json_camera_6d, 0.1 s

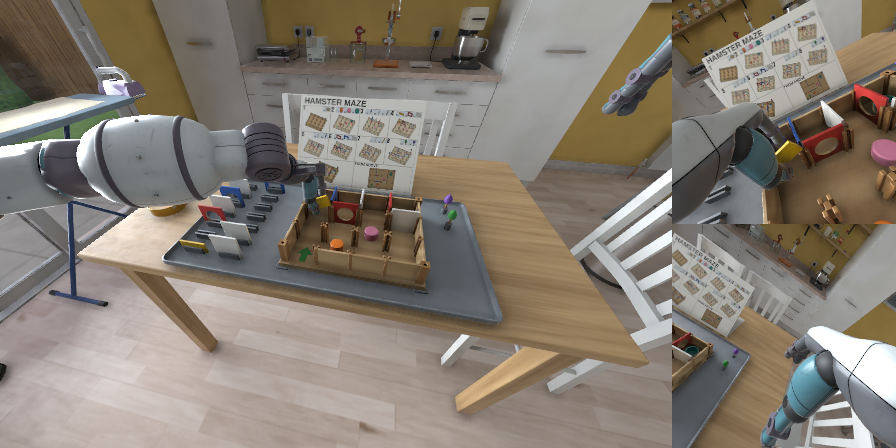R 449 -150 329, 0 74 67, 21 -66 73, 119, tips 21 -14 152, 30 130 154, 6 130 155. L -52 -54 656, 15 71 69, -19 71 -68, 14, tips 21 -41 153, 29 -75 155, 6 -75 154. Base. Head 12 42. Camera 476, 0 -74 -67
{"right": {"position": [0.449, -0.150, 0.329], "rotation": [-0.978, -0.140, 0.154, 0.208, -0.656, 0.725], "gripper": 0.119, "thumb": [0.021, -0.014, 0.152], "index": [0.030, 0.130, 0.154], "middle": [0.006, 0.130, 0.155]}, "left": {"position": [-0.052, -0.054, 0.656], "rotation": [0.970, 0.026, -0.242, -0.189, 0.706, -0.682], "gripper": 0.014, "thumb": [0.021, -0.041, 0.153], "index": [0.029, -0.075, 0.155], "middle": [0.006, -0.075, 0.154]}, "base": [0.000, 0.000, 0.000], "head": [0.209, 0.734]}

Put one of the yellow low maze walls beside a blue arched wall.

{"right": {"position": [0.449, -0.150, 0.329], "rotation": [-0.978, -0.139, 0.154, 0.208, -0.656, 0.726], "gripper": 0.119, "thumb": [0.021, -0.014, 0.152], "index": [0.030, 0.130, 0.154], "middle": [0.006, 0.130, 0.155]}, "left": {"position": [-0.054, -0.065, 0.646], "rotation": [0.933, -0.093, -0.347, -0.188, 0.697, -0.692], "gripper": 0.014, "thumb": [0.021, -0.041, 0.153], "index": [0.029, -0.076, 0.155], "middle": [0.006, -0.075, 0.154]}, "base": [0.000, 0.000, 0.000], "head": [0.209, 0.734]}
